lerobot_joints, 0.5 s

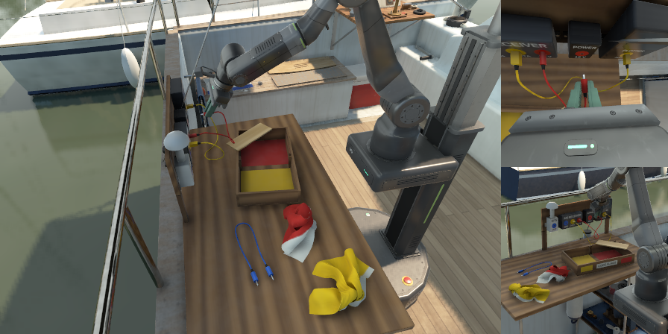R joints 6 39 79 -16 33 -1, 691 -168 204, 47 -21 -86, 4 -97 25, 12. Torso joints 500. Base. Camera 674 789 765, -9 -74 -66, -98 17 -5
{"j1.pos": 6.4, "j2.pos": 39.4, "j3.pos": 78.8, "j4.pos": -16.1, "j5.pos": 33.5, "j6.pos": -1.4, "grip.pos": 11, "t1.pos": 500.2, "forward.pos": 0.0, "left.pos": 0.0, "turn_left.pos": 0.0}

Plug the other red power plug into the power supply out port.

{"j1.pos": 6.1, "j2.pos": 44.6, "j3.pos": 74.8, "j4.pos": -19.0, "j5.pos": 32.8, "j6.pos": 2.6, "grip.pos": 0, "t1.pos": 500.2, "forward.pos": 0.2, "left.pos": 0.0, "turn_left.pos": 0.0}
